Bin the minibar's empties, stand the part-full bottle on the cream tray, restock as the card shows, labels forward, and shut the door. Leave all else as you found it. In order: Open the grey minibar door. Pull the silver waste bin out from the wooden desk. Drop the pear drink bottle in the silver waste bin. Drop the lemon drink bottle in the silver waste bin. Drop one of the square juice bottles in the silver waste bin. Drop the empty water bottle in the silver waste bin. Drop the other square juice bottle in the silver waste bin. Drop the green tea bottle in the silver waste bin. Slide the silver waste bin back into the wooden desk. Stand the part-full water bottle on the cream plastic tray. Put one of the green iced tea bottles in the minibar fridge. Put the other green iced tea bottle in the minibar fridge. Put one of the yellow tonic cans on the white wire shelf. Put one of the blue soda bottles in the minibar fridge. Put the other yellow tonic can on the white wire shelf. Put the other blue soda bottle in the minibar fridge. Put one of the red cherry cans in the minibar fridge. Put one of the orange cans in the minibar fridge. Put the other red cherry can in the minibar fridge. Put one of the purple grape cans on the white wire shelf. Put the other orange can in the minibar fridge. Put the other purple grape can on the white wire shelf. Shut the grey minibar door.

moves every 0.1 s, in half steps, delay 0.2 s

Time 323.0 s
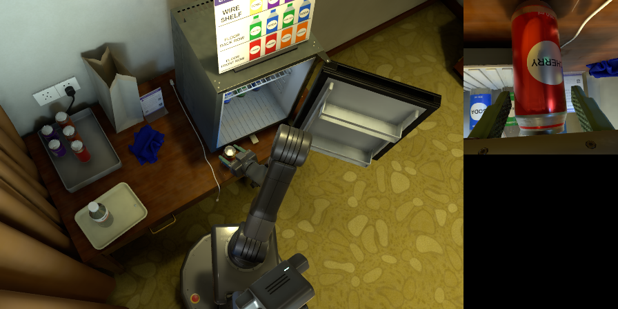C567 R526873403447553567421500438068e561748356

hold
hold
R500500500500498500478
hold
hold
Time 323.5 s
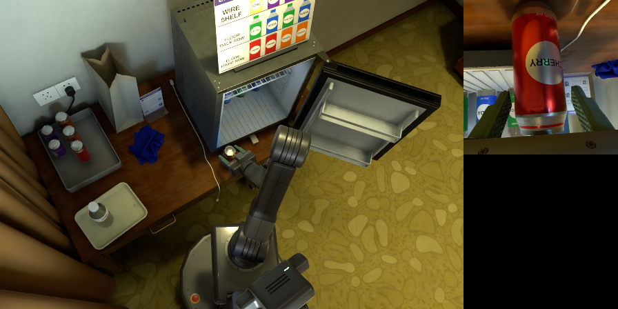C567 R526873403449553567420500440068e560748356

R498498499
hold
hold
R501498498502500501493
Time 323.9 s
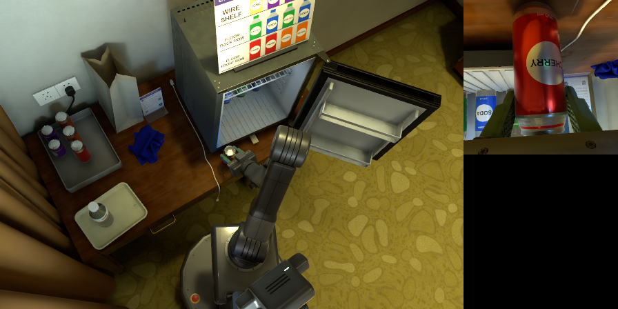C567 R526873403448553567421500439052e560748356

R501498498502500501504
hold
R498498499
hold
hold
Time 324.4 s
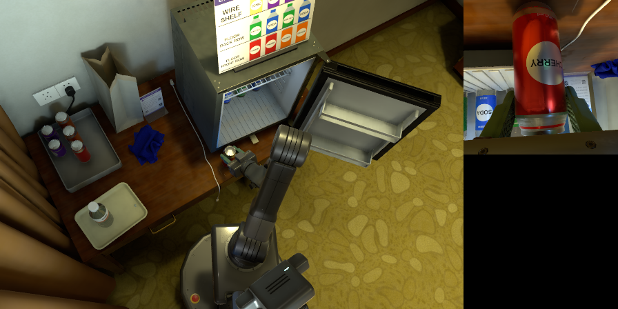C567 R526873403448553567421500439052e561748356

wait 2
R500470500
R500442500
R503430500
R510434507500498500500
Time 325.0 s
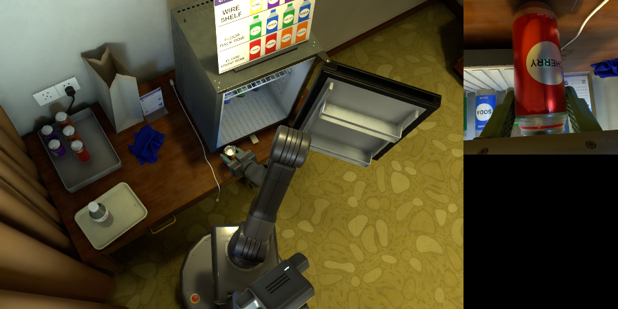C567 R526869403448553567421499439052e557743347

R532454528500488500500
R556476549501478498500
R576490566500470500500
R579492571500468500500
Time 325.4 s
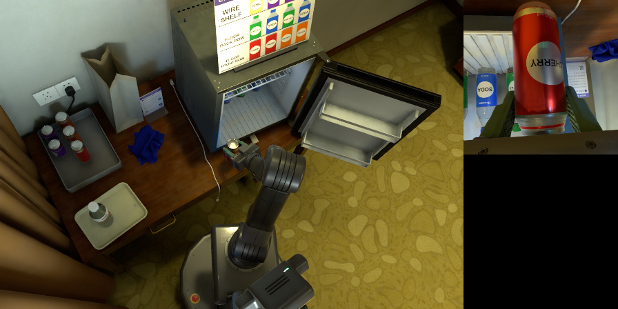C567 R531858407444553564425500434052e555739337

R565494556500476500500
R543496536501484498500
R520496517503492500500
hold
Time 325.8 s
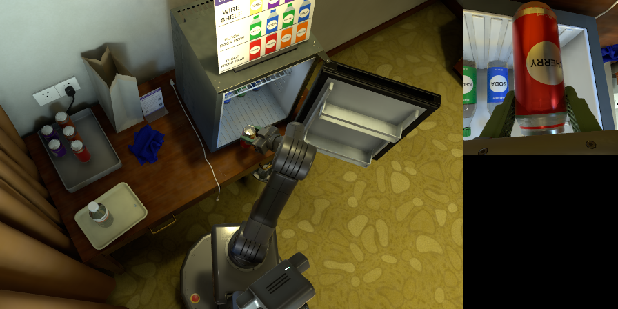C567 R546856420432553551440499420052e563744348

hold
hold
hold
hold
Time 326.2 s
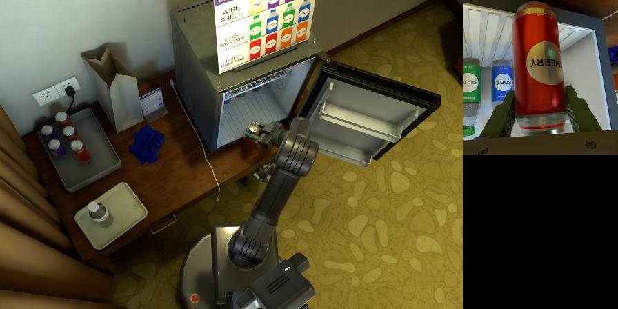C567 R548856422431553550442500419052e564745349

R475500514
R448500535
R426502553
R413502561
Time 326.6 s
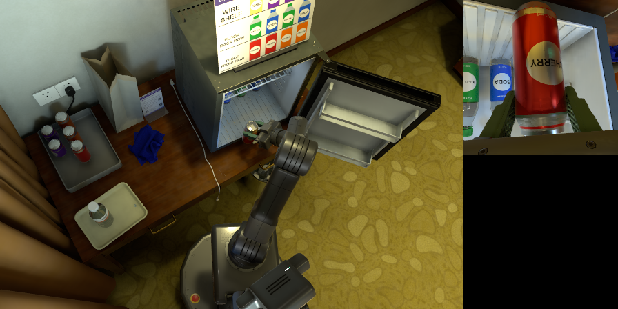C567 R542857426431553550442500419052e561745351

R406502563
R407502562
R420502554
R437502544
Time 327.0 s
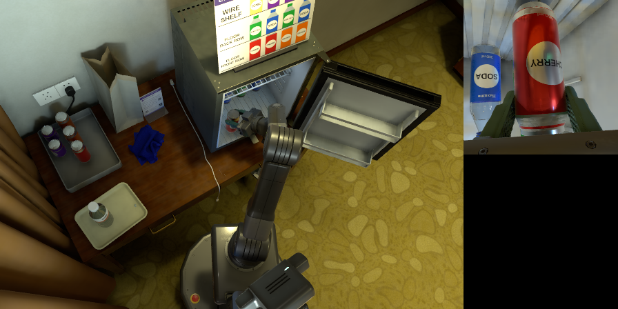C567 R523858439431553549442500419052e553748358

R460504528
R478508514
R492504504
hold
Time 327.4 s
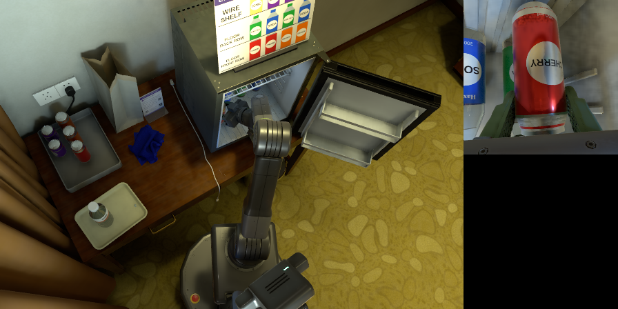C567 R513859447431553550442500419052e548751363

hold
hold
hold
R500498497500500500513
hold
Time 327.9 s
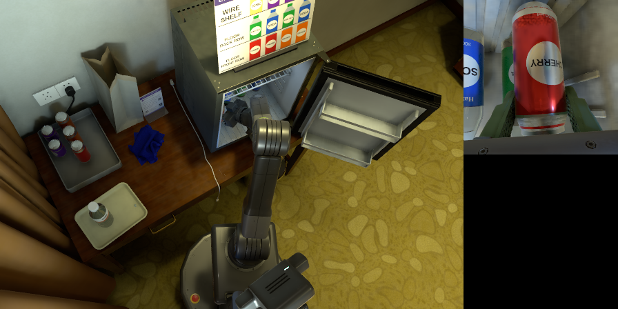C567 R513860447431553550442500419052e548751363

hold
hold
hold
hold
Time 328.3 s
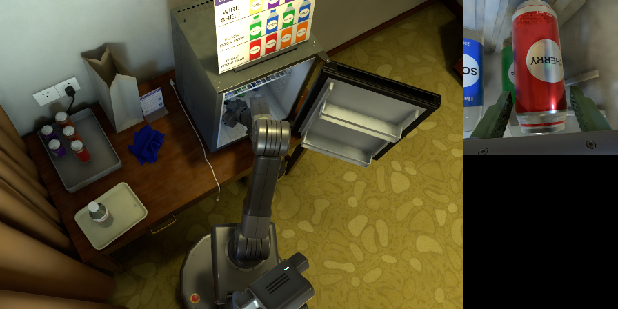C567 R513860447431553550442500419065e548751363

hold
R523498482
R546498466
R563496456
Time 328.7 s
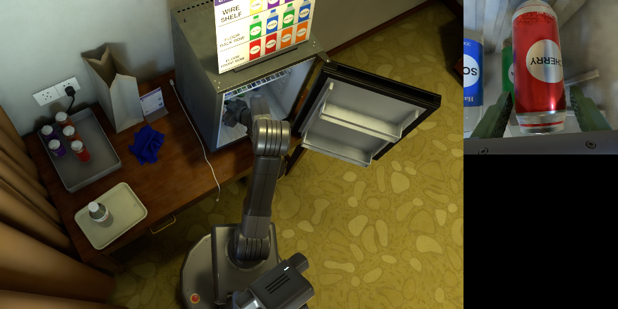C567 R513860446431553550442500419065e549751362

R569498451
R579500441
R586498434498500499500
R580492429496500495500
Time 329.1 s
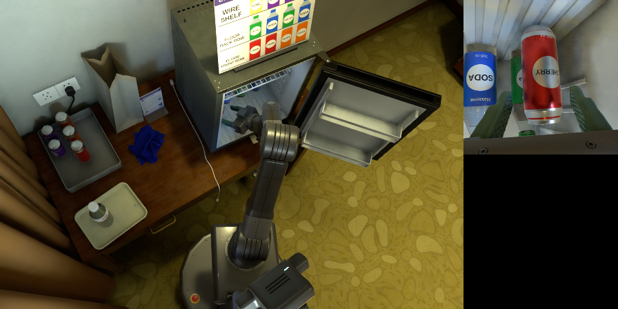C567 R527859437431553550441500419065e556748357

R563488425491502489500
R526476418479504475500
R493462417471506462500
R467456425470510459500
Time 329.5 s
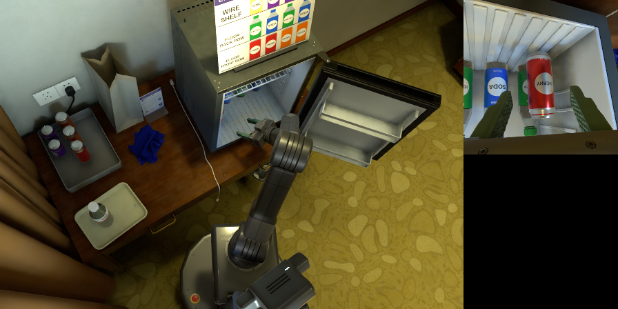C567 R543858421435560547440499420065e557742343

R456460437472512463500
R451464448474512467500
R448466453477512474500
R438468456481514479500
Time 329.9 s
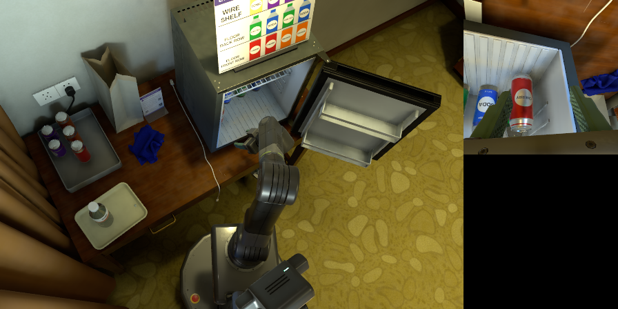C567 R536849406458584535435499424065e545735316

R427472458481518482500
R412476462485522487500
R398478467490526490500
R386482471492528494500
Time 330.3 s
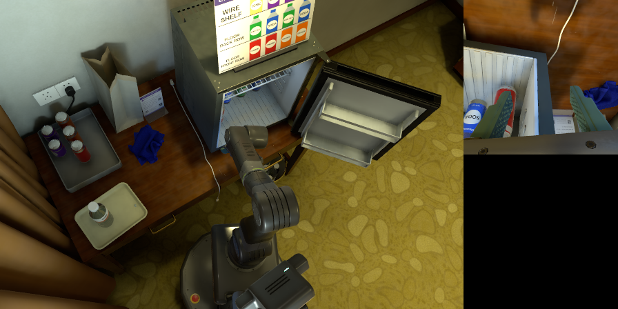C567 R521843396476594526426500432065e546735305

R375486472494530498500
R371490475497532500500
R370490476499532502500
R369490478499532502500
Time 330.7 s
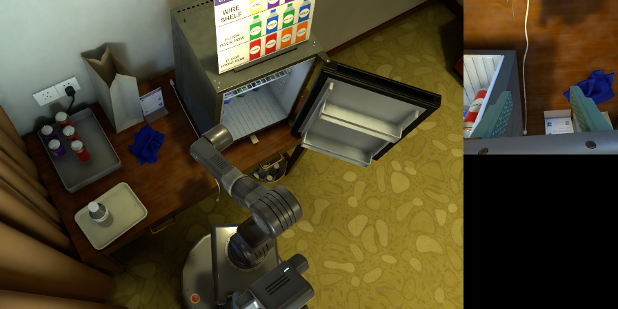C567 R496839390486596526414501450065e544735308

R367492479498532503500
R367492479498532503500
R368492482500530503500
R367494487503526502500
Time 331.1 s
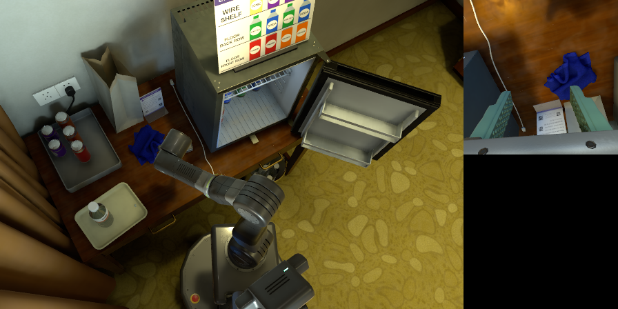C567 R467837385492596528404501471065e529736315

R367494494503524502500
R368496502506520502500
R368498509510514503500
R368500519515508503500
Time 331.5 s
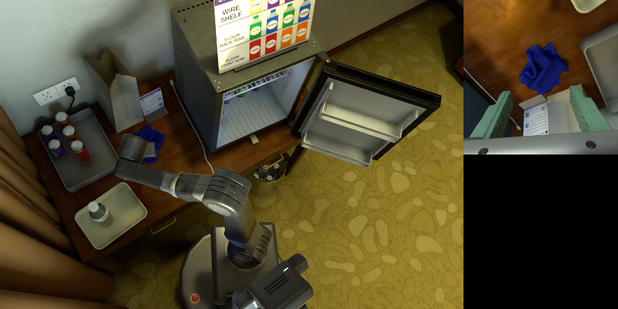C567 R438835383498595532400501491065e508742320

R370500528518504503500
R370502538520500502500
R372502546522494503500
R373504552525490503500
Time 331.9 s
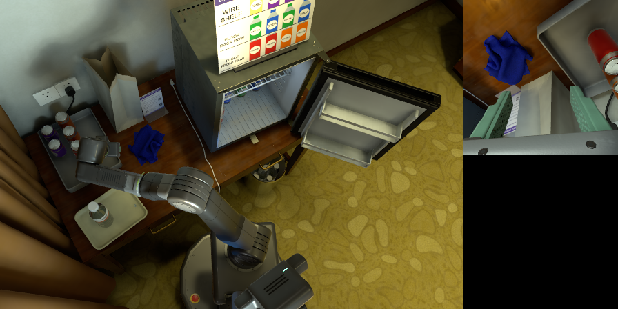C567 R409835387499591542400500496065e485755324

R377506552525490503500
R388520551524490505500
R408538547520492502500
R442566537513494502500
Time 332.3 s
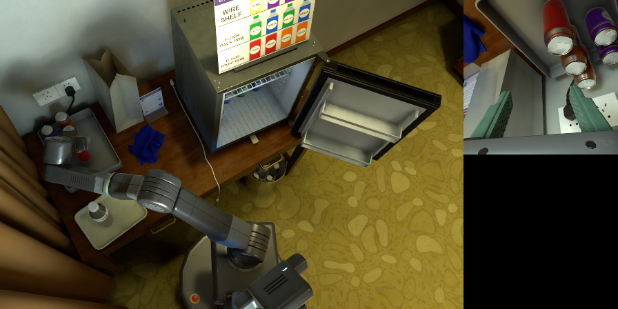C567 R381837398495582557400500491065e465774328

R473588528508496503500
R493578520
R499558512
R502530504
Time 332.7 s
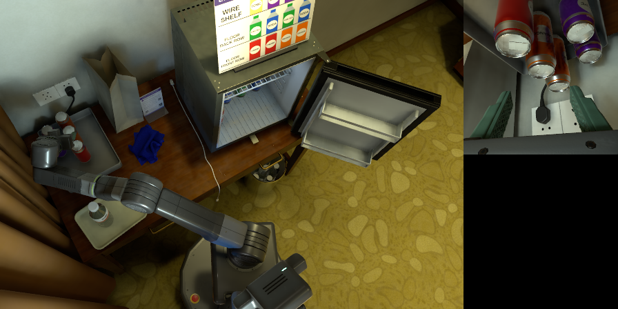C567 R370852405492577564401500488065e456788332

hold
hold
R503498500
hold
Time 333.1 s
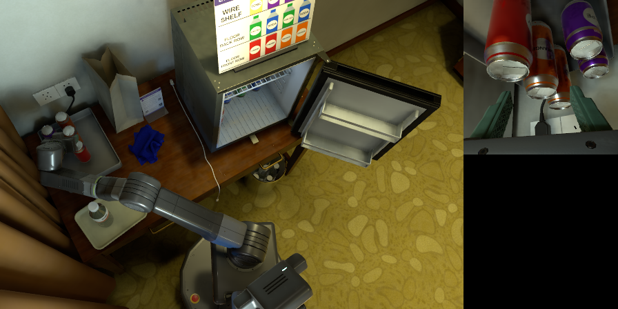C567 R370858406492577564401500487065e455789332

hold
R503496500
R504496501
hold
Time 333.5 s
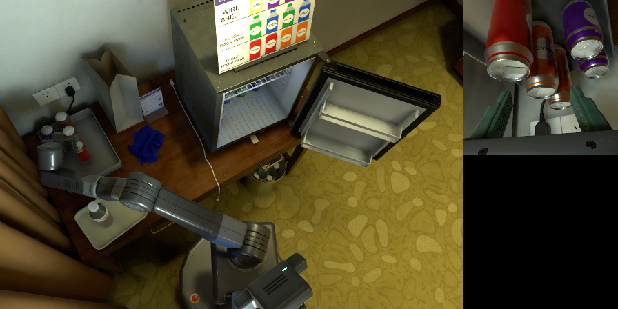C567 R370858406492577564401500487065e455789332

hold
hold
R498516513
R495534528
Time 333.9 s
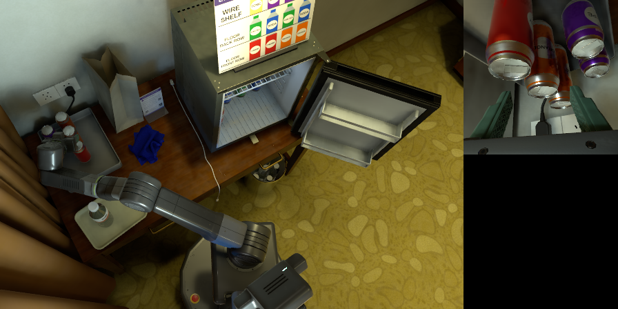C567 R370858406492577564401500487065e456789332

R495548541
R496550544
R498546538
R498534528
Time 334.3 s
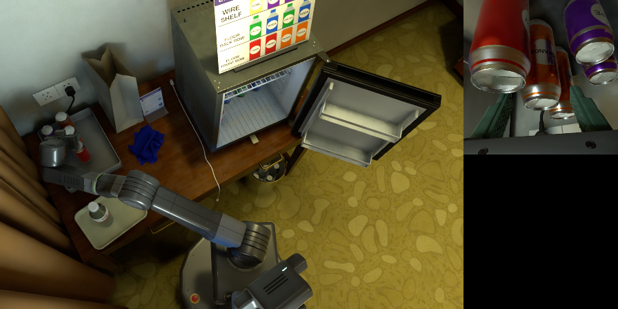C567 R369867414492577564401500487065e453797337

R500516517
hold
hold
R502498497
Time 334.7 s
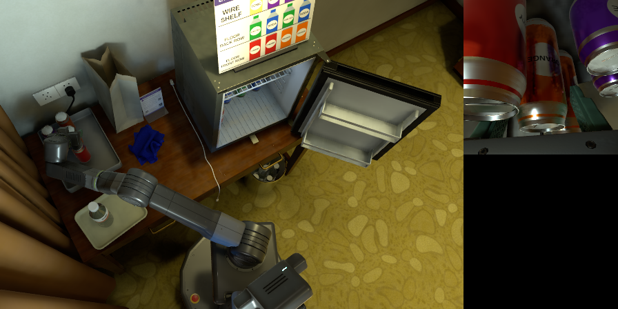C567 R368872418492577564401500487065e451802340

R502498497500500500481
hold
hold
hold
hold
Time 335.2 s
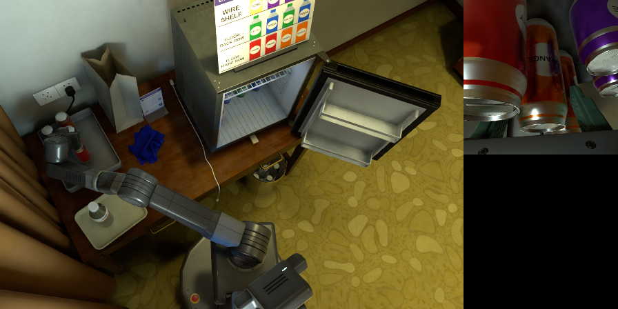C567 R368872418492577564401500487059e451802340

hold
R503498500500500500493
R503498500500500500504
hold
hold
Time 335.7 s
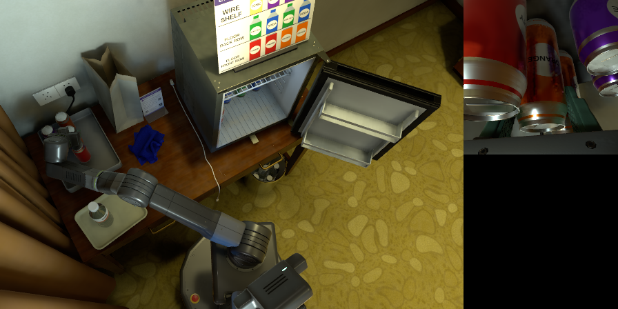C567 R368872418492577564401500487052e451802340

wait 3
R501476498
R501452498
R501422498
R504404498
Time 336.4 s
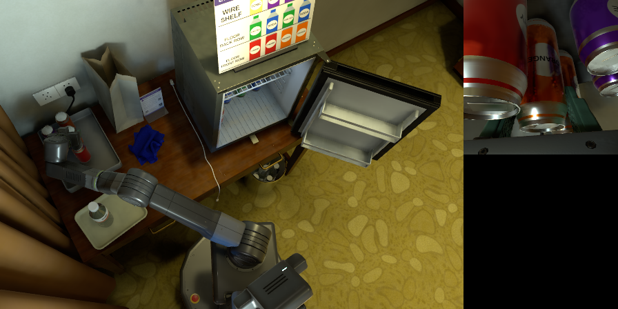C567 R368870418492577563401500487052e452801339

R502392497
R502392497
R508400496
R518414496503496500500
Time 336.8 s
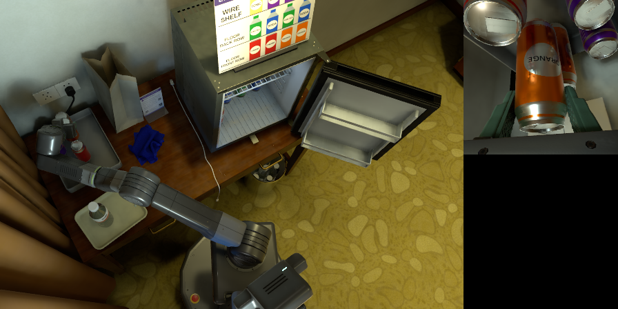C567 R368850418492577563401500487052e454795338

R543442491503492500500
R566470486500488500500
R587484481497484500500
R603490475498480499500
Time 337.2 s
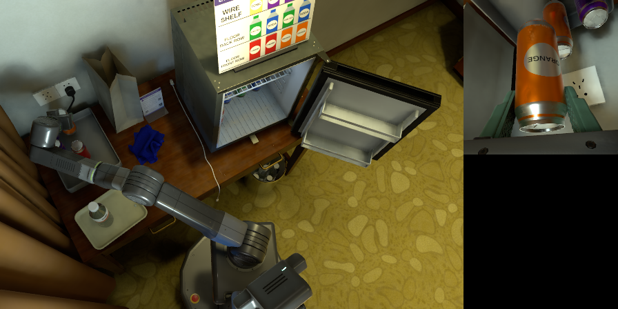C567 R374835417489576564401500483052e464779336

R618492471498478499500
R627494470498476499500
R630496469498476499500
R630496469498476499500
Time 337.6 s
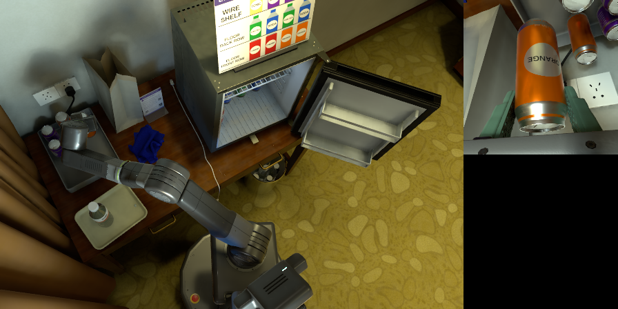C567 R397833412479577561405500468052e487756331

R630494469498476499500
R630494469498476499500
R630494469500476497500
R628494471500476497500
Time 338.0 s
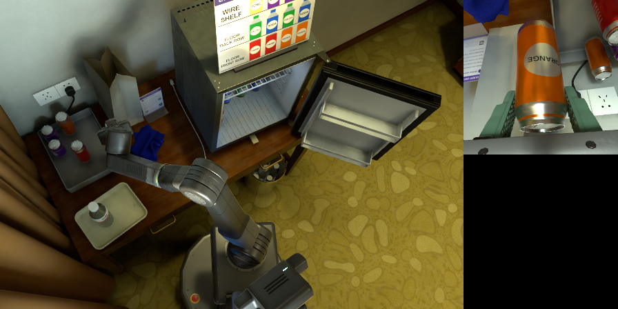C567 R424832405468577555413500451052e511742324

R628494471498476499500
R628494471498478499500
R627496473498480499500
R625498479500482500500
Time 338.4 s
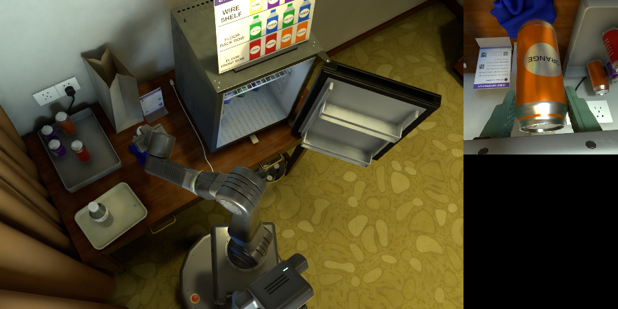C567 R452831399459578548424500435052e533736315

R625500483500484500500
R624502488501486498500
R624506495500490500500
R627512504502498501500
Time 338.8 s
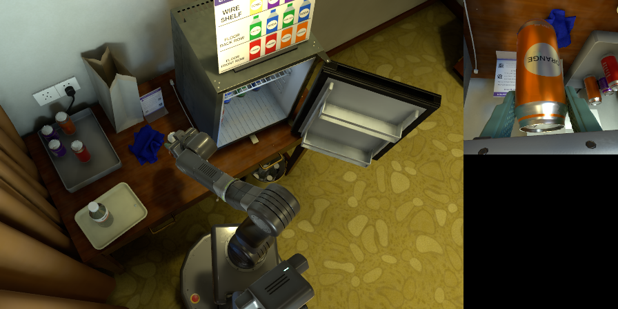C567 R480831394453577542433500426052e549735302

R628518520502504501500
R626526533502508501500
R622532545500510500500
R618536555500510500500
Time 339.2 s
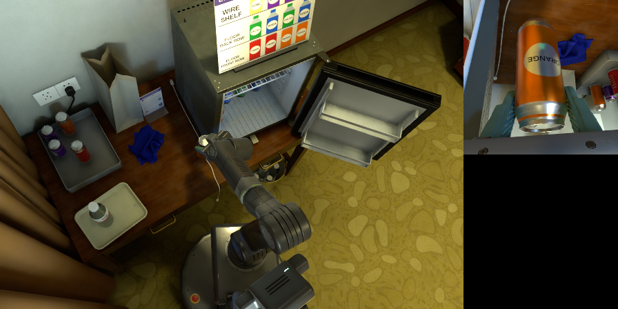C567 R507835396451576543434500425052e549735297

R615538562499510502500
R612538570498512499500
R611540572498512499500
R608540572498512499500
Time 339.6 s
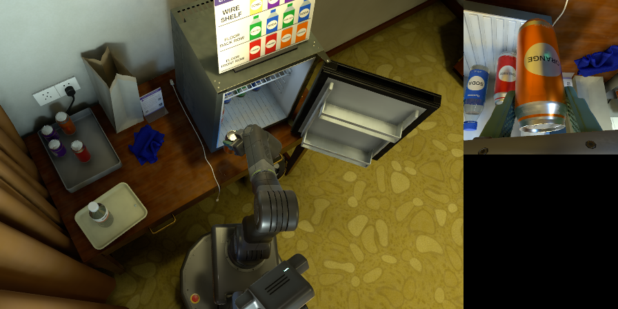C567 R532843408454576547428500430052e546735315

R606540572500512500500
R599538568500512500500
R584534557498512499500
R563524542498508499500
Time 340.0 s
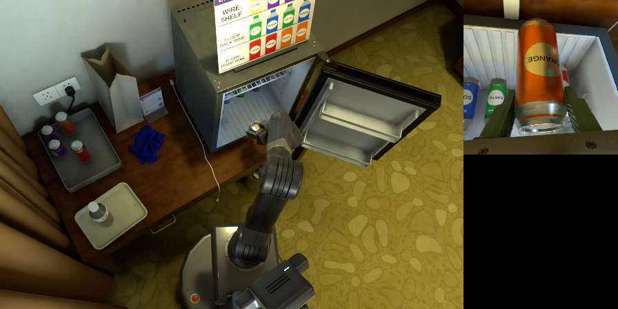C567 R556852423459576550423500437052e554739337

R538512527501504498500
R515502510
R502498501500502500500
hold
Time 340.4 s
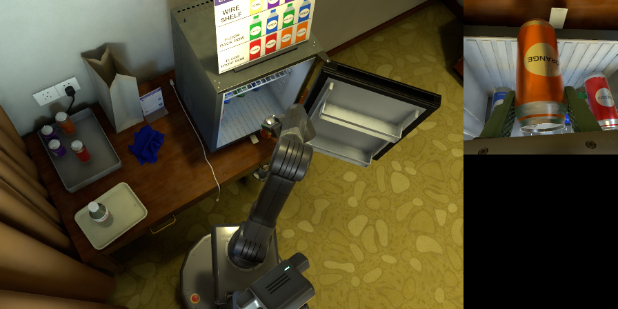C567 R568857431462577552420500440052e559743344

hold
R485500524
R473502552
R460504577
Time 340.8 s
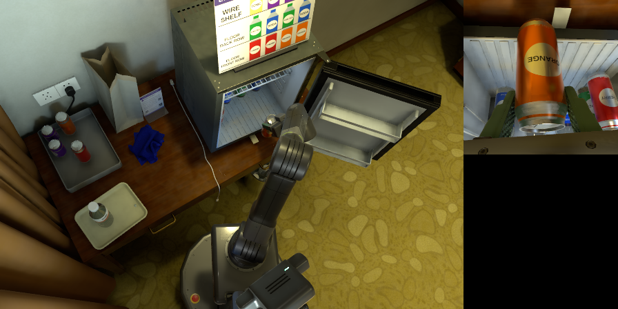C567 R568857432462577552419500441052e559743346

R454504590
R453504587
R456502576
R458500563
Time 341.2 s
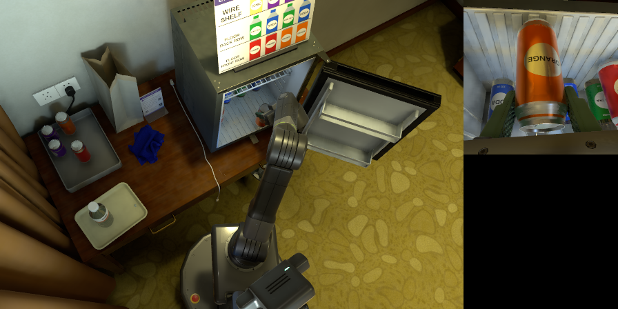C567 R559858449462577551419500441052e556748357

R460500553
R472502536
R484506518
R495502507
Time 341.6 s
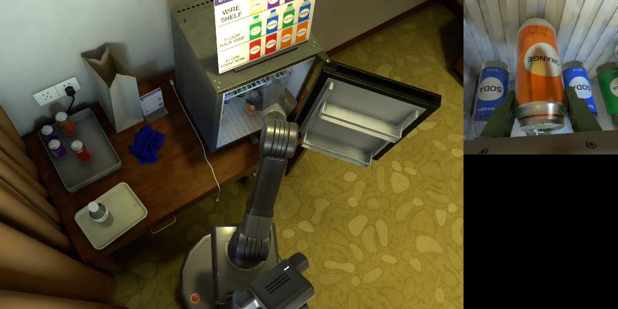C567 R550859463462577552419500441052e552752365

hold
hold
hold
R500498497
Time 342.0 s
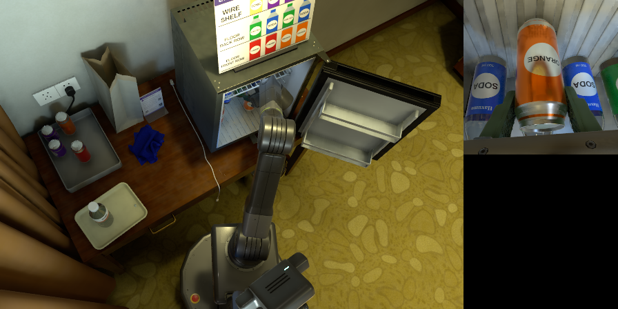C567 R549860465462577552419500441052e552753366

hold
R498498496
hold
hold
hold
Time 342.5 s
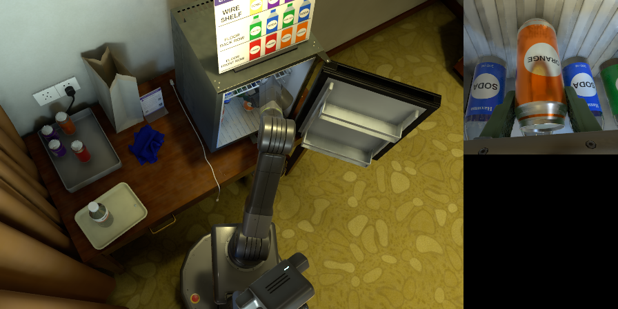C567 R549860465462577552419500441052e552753366

R500498497500500500513
hold
hold
hold
hold
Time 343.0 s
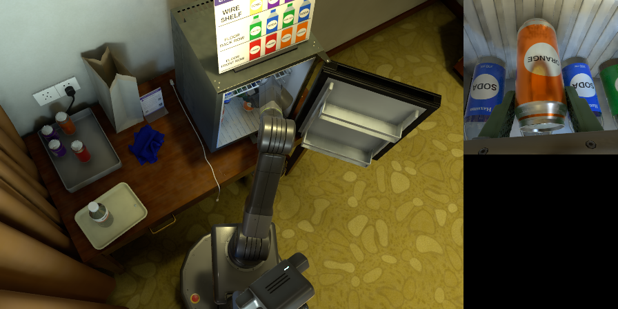C567 R549860464462577552419500441065e552753366

hold
R515500476
R532498454
R543496440
R544498435
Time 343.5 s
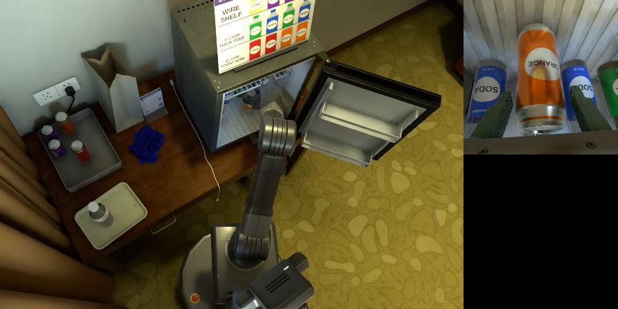C567 R552860460462577552419500441065e554751363

R542498424
R536498411
R526494398497504498500
R512488393492512494500
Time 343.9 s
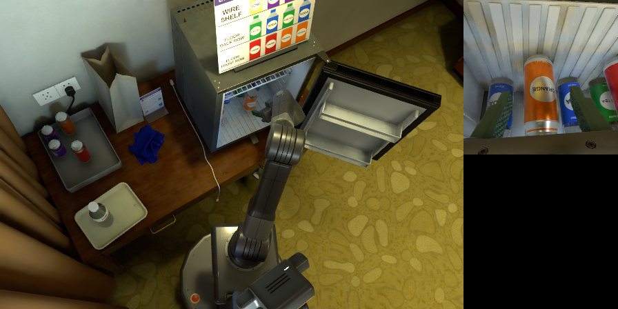C567 R561860444462577552419500441065e557746354

R489478399485522490500
R466470410478530487500
R454468426478532489500
R452470439481530492500
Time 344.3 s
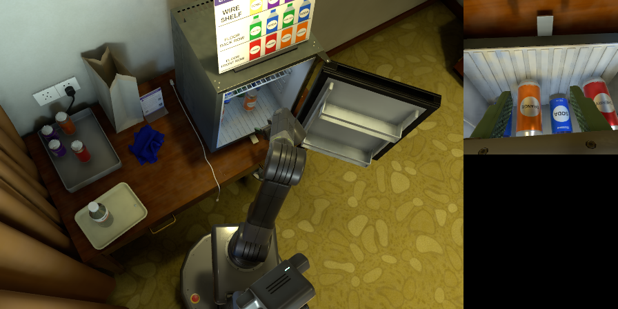C567 R560856422475584548411500454065e551738334

R448472446481528492500
R439472447482526494500
R425472450485526497500
R409472455487524498500
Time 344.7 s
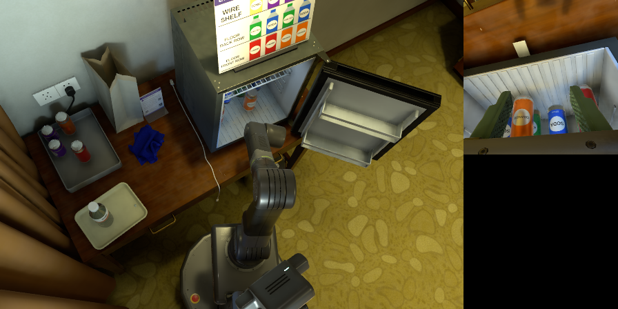C567 R548850410489591540404500473065e545735317

R392472462491522499500
R381476467497520500500
R372478473500516503500
R369482481500512503500
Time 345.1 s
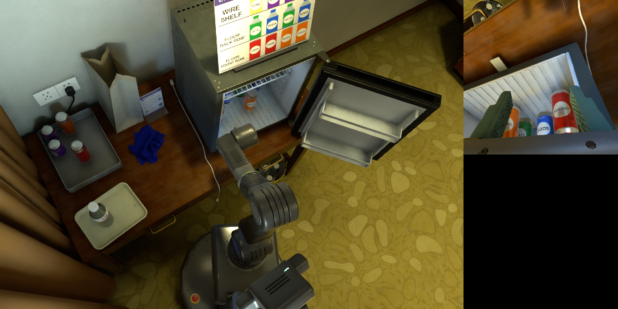C567 R526844401497593536401501490065e545735308

R367484484503510502500
R367484487506510502500
R367482487505510503500
R366484488503508502500
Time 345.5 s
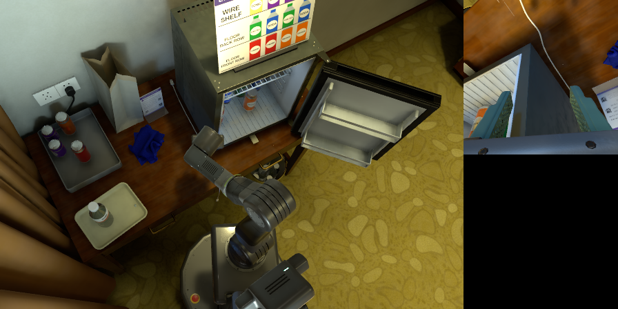C567 R497840397500592539400501498065e540735311

R366484488504508501500
R366486488506508502500
R367490487505508503500
R368494489503508502500
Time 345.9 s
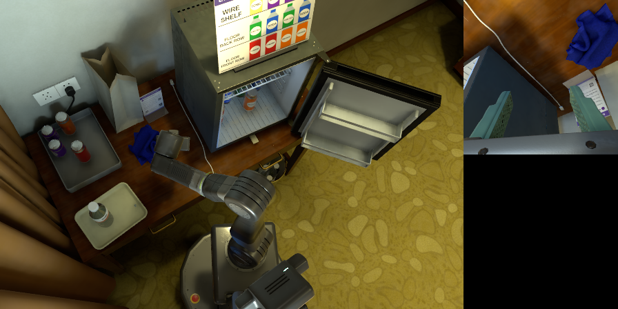C567 R468836394503590543400501505065e526737317

R368502492503506500500
R368510492503504500500
R369518495503502502500
R372524497503500502500
